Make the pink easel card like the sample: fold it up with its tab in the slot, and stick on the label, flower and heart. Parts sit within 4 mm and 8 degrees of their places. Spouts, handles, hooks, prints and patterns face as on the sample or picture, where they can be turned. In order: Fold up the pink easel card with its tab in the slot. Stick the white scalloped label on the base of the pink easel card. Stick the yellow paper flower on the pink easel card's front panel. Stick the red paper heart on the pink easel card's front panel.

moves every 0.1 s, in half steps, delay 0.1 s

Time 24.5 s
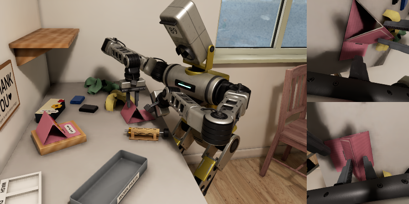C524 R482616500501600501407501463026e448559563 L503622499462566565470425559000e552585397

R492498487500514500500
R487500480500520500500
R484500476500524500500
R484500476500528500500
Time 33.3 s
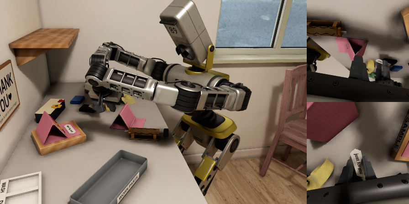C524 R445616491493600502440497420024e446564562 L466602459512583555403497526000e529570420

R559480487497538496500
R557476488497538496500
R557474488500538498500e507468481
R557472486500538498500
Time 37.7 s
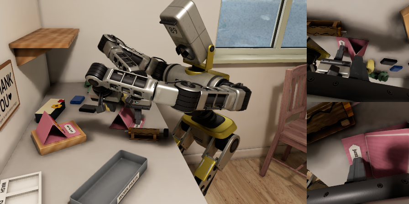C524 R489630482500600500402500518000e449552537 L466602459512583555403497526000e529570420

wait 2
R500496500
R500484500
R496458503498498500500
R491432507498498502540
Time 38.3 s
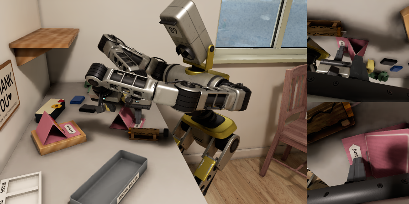C524 R489628482500600500402500518000e450551540 L466602459512583555403497526000e529570420

R480414517498498502540
R467410525499496504540e513480565
R446424534501494504515e508494572
R427444539501494504500e501514577
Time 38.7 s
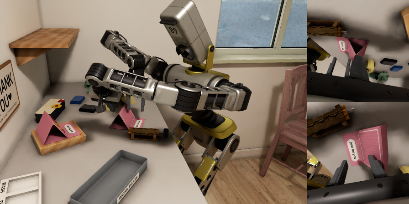C524 R484610486498600498401498515055e452547553 L466602459512583555403497526000e529570420

R411480543499496504500
R405512542499496504500
R404534536499494504500
R404542532499494506500
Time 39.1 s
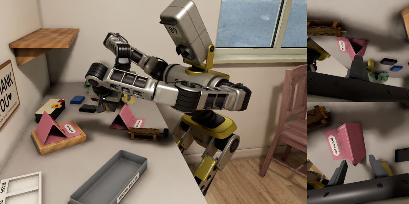C524 R465607495496600497401496511055e450557568 L466602459512583555403497526000e529570420

R403542530499494506500
R401540527499494506500e501538534
R396532521499494506500e503522522
R395522515499494506500e499518510
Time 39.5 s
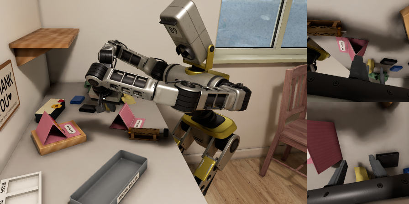C524 R444616502493600496400493507055e450566576 L466602459512583555403497526000e529570420

R392510508499494506500e495512497
R391502502499496504500e492504485
R390494496499496504500e490492471
R391490490499496504500
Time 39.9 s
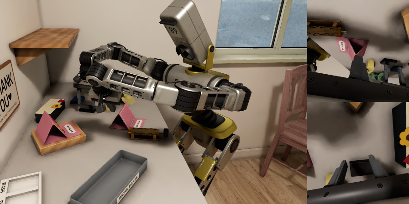C524 R420617503490599495401490503055e449567573 L466602459512583555403497526000e529570420

R396490483
R404492478
R422494479
R445496482
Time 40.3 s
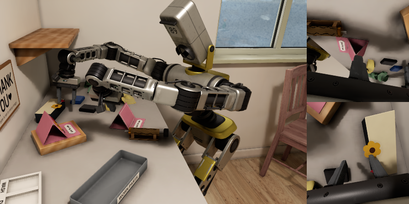C524 R399615500489599494401489502055e445565561 L466602459512583555403497526000e529570420

R472498486
hold
hold
hold
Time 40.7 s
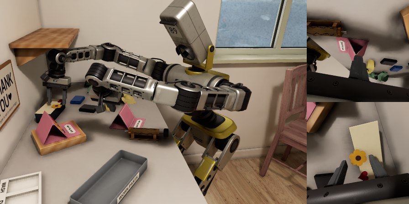C524 R394615498489599494401489502055e445565558 L466602459512583555403497526000e529570420

R496506499501500494500
R493514497502500488500
R497516496502500486500
R500512498502500488500
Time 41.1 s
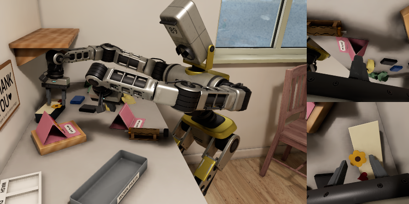C524 R393617498495600495400495502055e444566554 L466602459512583555403497526000e529570420

R500508500501500492500
R500506500501500496500
R500504500
R500504500
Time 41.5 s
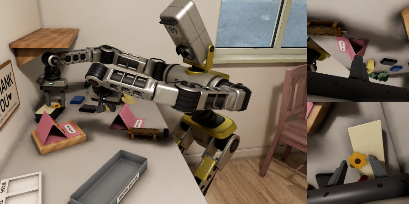C524 R393618498500600496400500502055e443567551 L466602459512583555403497526000e529570420

hold
hold
R500504500500500498487
hold
hold
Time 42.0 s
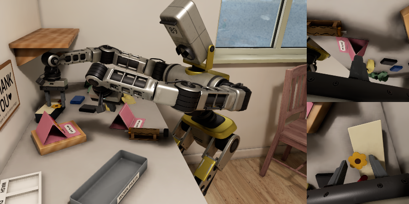C524 R393618498500600496400500502046e443567551 L466602459512583555403497526000e529570420

hold
R500502500500500500500
R500498500499500504495
R504490501497500510500
R519482507496500517500
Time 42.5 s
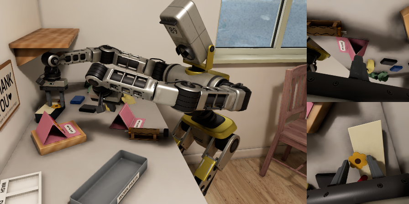C524 R393618498498600496400498502045e444567553 L466602459512583555403497526000e529570420

R532482510497500519500
R525490506497500510500
hold
R500500500
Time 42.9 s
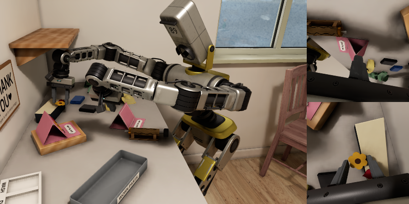C524 R398615499488599494401488502045e445566562 L466602459512583555403497526000e529570420

R500500500500500500500
hold
hold
R529502508501502504500
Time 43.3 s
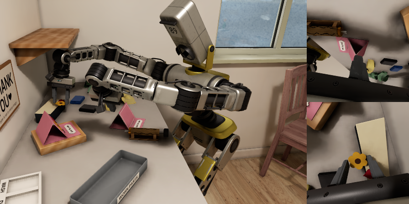C524 R398615499488599494401488502045e445566562 L466602459512583555403497526000e529570420

R560504511501502508500
R582504510502502512500e518498552
R592504505502502516500e516496542
R598500496503504518500e512494529
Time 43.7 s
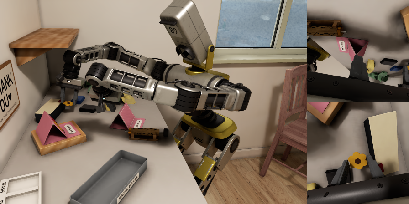C524 R411616501480598495402481503045e449566572 L466602459512583555403497526000e529570420

R600492490503504520500
R597484486505504521500
R595474484505504521500
R592466481503506524500
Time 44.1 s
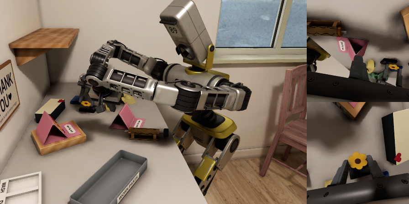C524 R432614499465594498407465505045e450561571 L466602459512583555403497526000e529570420

R590462479503506524500e508438442
R588458477506506525500
R586456477506506525500 L501500504
R587458475504506526500 L506500525
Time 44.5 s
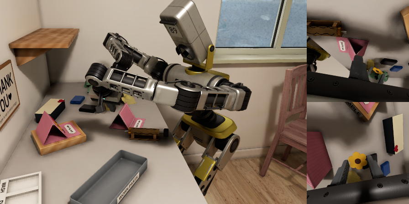C524 R451605494447585503415447508045e453547556 L466602459513583555403497526000e529570420

R589458475504504526500e561412404 L511500551
R589462473504504526500e585406401 L517502574500498498500e502490502
R588470469504506526500e592424396 L521506588
R588490463503506524500e590450386 L521512590
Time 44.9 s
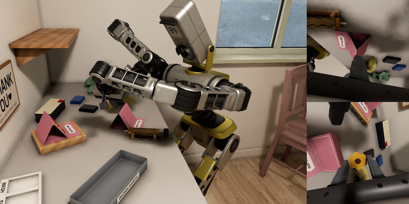C524 R471596489431572507428431509045e469529534 L468602471513583555403498525000e529569420

R583514460505506521500e592474382 L520520580502498498500
R563544461503504520500 L512526555
R539570464503502520500 L506530529
R506584473503502518500 L501524510
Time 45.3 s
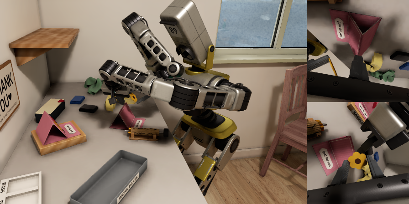C524 R486602481420559512441420509045e487528509 L472607486513582555403499524000e528571422

R481582483502502514500 L500518502
R469562494501502508500 L498512500
R468540501501500506500 L500510500
R480520501
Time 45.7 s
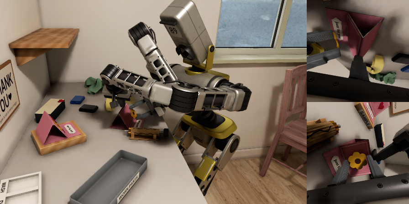C524 R482617478415551514450414509045e489535497 L472610487513582556403499524000e528572421

hold
R498500500
hold
hold
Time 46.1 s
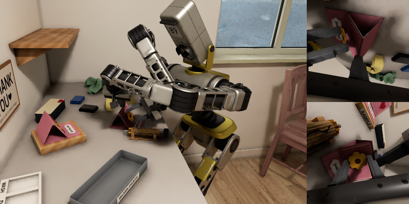C524 R481618478415550514450414509045e489536497 L472610487513582556403498524000e528572421

hold
R488506504
R479510505
R480510505
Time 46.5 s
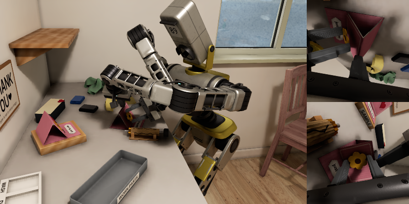C524 R478619479415550514450414509045e488536497 L472610487513582556403498524000e528572421

R486508502
R490506501
R492504501
hold
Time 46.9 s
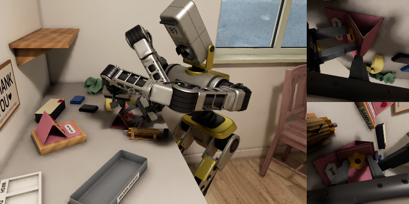C524 R476620479415550514450414509045e487536498 L472610487513582556403498524000e528572421

R496504501500500500510
R496504501500500500509
R496502501
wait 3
R504498499 L500496500
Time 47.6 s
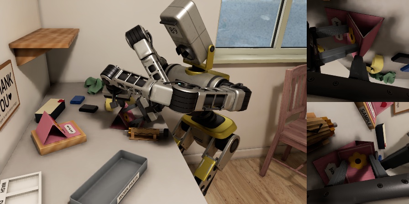C524 R476621479414550514451413509054e487537497 L472610487512582556403498524000e528572421

R514490498 L499484496
R534470495 L496466486
R546450495500500500486 L494458471
R532426499 L486468443
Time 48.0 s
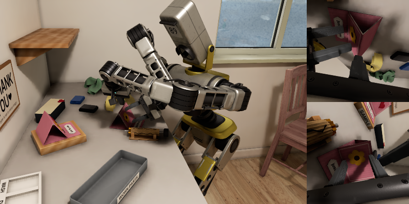C524 R482615478415550514450414508046e490534499 L471604483513582555403499524000e528569422

R503410506e510444565 L476484419
R460426514e498444581 L473496411
R422454521e469468581 L477502414
R401488529e445492569 L480506432
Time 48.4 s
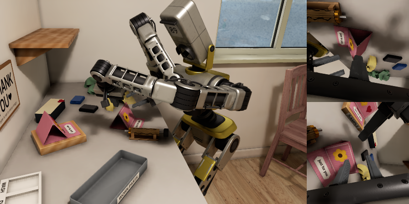C524 R475599481415550514450414509040e487524515 L466602465513582556403499524000e529570421

R398512533e425514557 L485506452
R401526539500500498500 L492504475
R403534542499500492500
R409536544497496482500e419538597
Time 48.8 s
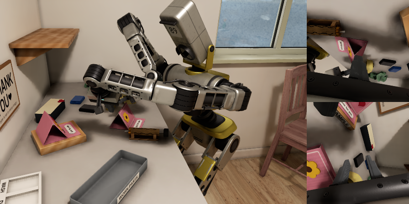C524 R453604489416553514448415509040e472528529 L464603459513582556403499524000e528571422

R418536544498494470500e404568629
R426532545497494464500e412590644
R433528542495496464500e435598639
R439522539495496464500e459600623
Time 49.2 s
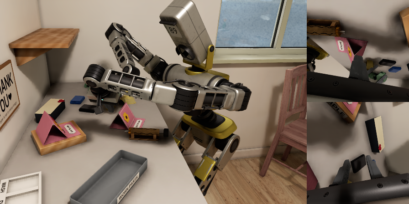C524 R437611498432572509428431509040e454545557 L464603459513582555403499524000e528570422

R441520541495494464500e479596606
R441516541495494462500e491590590
R443512539497494462500e500570567
R441510537497494464500e507544546
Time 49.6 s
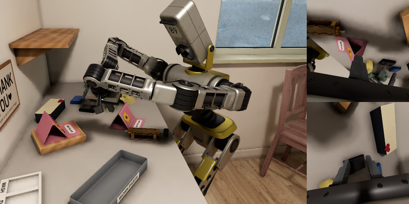C524 R424614507455589504411454508040e451564577 L464603459513582555403499524000e528570422

R438508533495494464500
R434506530497494464500
R429502526497494464500
R422500517495494464500
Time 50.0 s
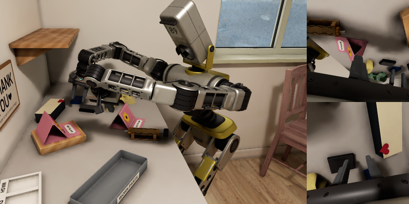C524 R410615513481598499402481505040e451567579 L464603459513582555403499524000e528571422

R416498508495494468500
R427498498497496476500
R447498496498498486500
R471500496501500494500
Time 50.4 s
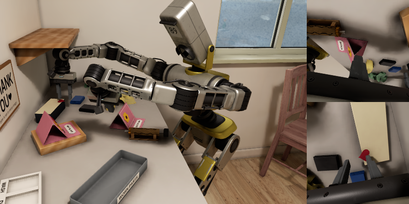C524 R395615514500600496400500502040e447566566 L464603459513582555403499524000e528570422

hold
hold
hold
R496506501498498502500
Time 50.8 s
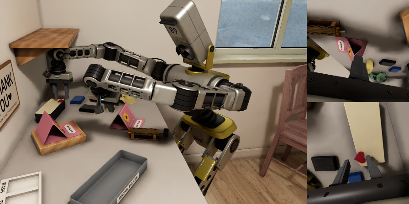C524 R394615514501600497400501502040e446566565 L464603459513582555403499524000e528571422

R492512499
R494514499
R498512498
R500508500
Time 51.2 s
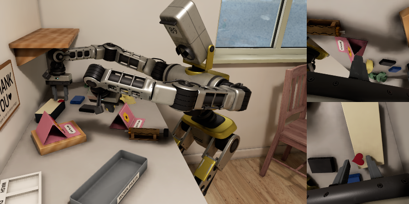C524 R393618513500600496400500501040e446567565 L464603459513582555403499524000e528571422

R500508500
hold
hold
R500504500500500500486 L500500500
hold
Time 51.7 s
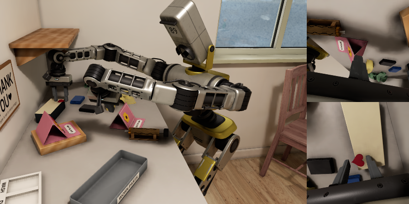C524 R393619513500600496400500501040e446567565 L464603459513582555403499524000e528571422

hold
hold
R500502500500500498496
R500496500
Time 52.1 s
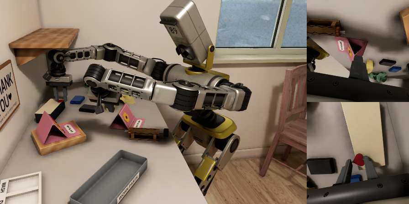C524 R393619513500600496400500501030e446567565 L464603459513582555403499524000e528571422

R502490502
R519484505
R533482507
R525488506
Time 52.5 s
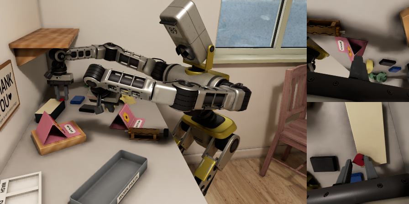C524 R397616514500600496400500501030e447567568 L464603459513582555403499524000e528570422

hold
hold
hold
R532504497501500506500e510496525
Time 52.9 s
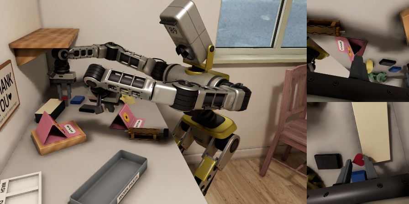C524 R398615515500600496400500501030e447566569 L464603459513582555403499524000e528570422

R566508494502502512500
R587506483502504516500
R594504468501504518500
R597494460501504524500
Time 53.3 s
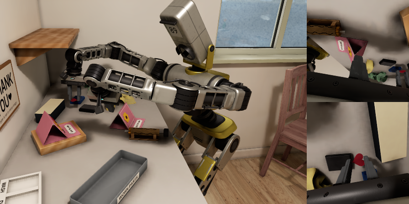C524 R415617511488599497401489504030e451567578 L464603459513582555403499524000e528570422

R597484458502506526500
R595478458504506526500e501464476
R593472458504506528500e500448460
R593466458502508530500e502436443
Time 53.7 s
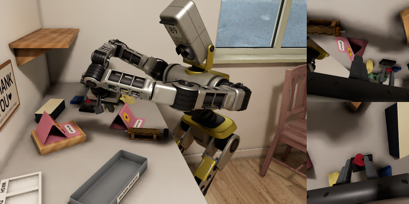C524 R435612502468595500406468507030e451560574 L464603459513582555403499524000e528570422

R593464460503508532500e505428426 L501498504
R594464464503508532500e515422411 L508500525
R594466468503508532500e527418397 L513500551
R595466470503508532500e544416386 L521500574500502500500
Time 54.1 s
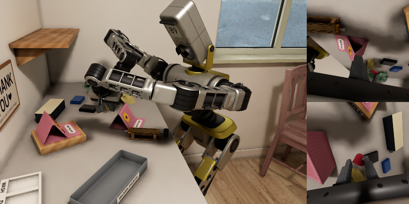C524 R456604494445584504417445511030e455543555 L466603464513582555403499524000e528570421

R597470472505506532500e563420378 L525504587
R601478475505506532500 L525510589
R602490479502508530500 L522516580
R597516488502508526500 L514524557502500498500
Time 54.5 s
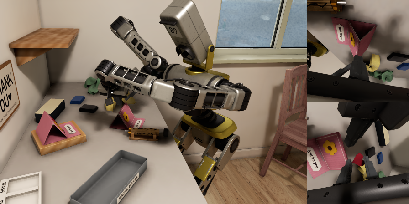C524 R477599489427568510434426513030e471528528 L471605483514582555403499525000e528570422

R582542496501506524500 L508530529
R543568506501506522500 L503526510
R502582512503506518500e555530409 L500518502
R476570514502504512500 L498512500
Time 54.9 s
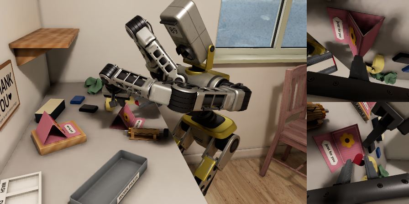C524 R487612490417553514448416514030e489530504 L472610487515582556403500525000e527573422

R469544511501502508500 L500510500
R477520505
R492506501 L500510500498500500500
hold
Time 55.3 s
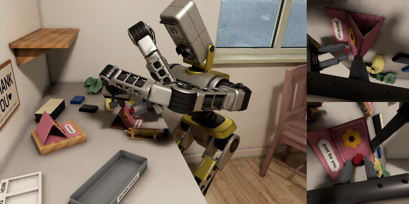C524 R482618491415550515452414514030e489533500 L472610487514582556403499525000e527573422

R500500500
R496502501
R488506502
R480512501
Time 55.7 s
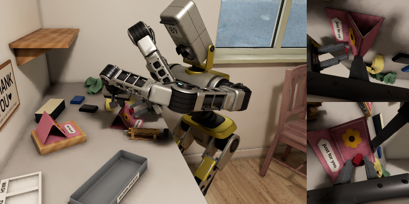C524 R482619491415550515452414514030e489533500 L472610487514582556403499525000e527573422

R480512501
R486508502
R490506501
R492504501
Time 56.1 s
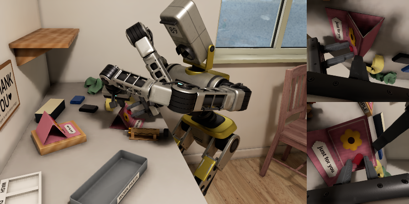C524 R478621492415550515451414514030e487534500 L472610487514582556403499525000e527573422

hold
R494502501498500500510
R494502501498500500509
R496502501500500500500
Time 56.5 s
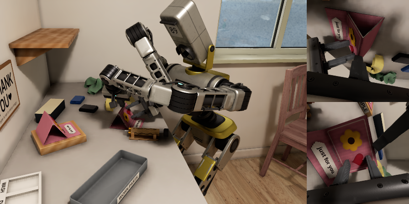C524 R478621492415550514452414515039e487534500 L472610487514582556403499525000e527573422

hold
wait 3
R504498499
R514490498
R526472496 L502502498
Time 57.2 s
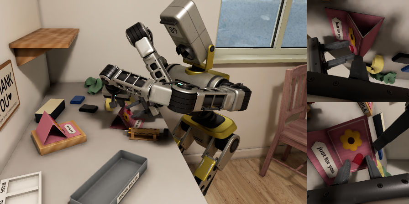C524 R479620492415550515452414515039e487534500 L472610487514582556403499525000e527573422

R531454493500500500531 L499490496
R533442493 L498464488e505476503
R534440495 L495442479500500500540e505468505
R526454496 L492442473500500500540e503470508
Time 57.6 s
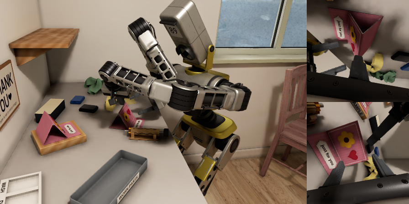C524 R487608490415550514452414515070e490528506 L471603484514582555403500525010e528569423

R514472496 L493454477500500500540
L496472488500500500521
hold
hold
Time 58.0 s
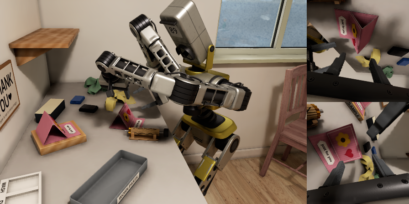C524 R488605490415550515452414515070e490527508 L470596481514582555403500525060e528566424

R500500500
hold
hold
hold
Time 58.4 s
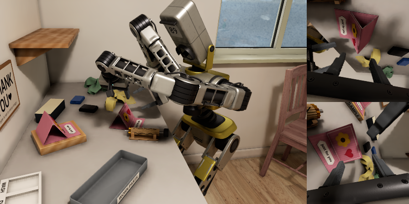C524 R488605490415550515452414515070e491527508 L470597481514582555403500525060e528566424

hold
hold
hold
hold
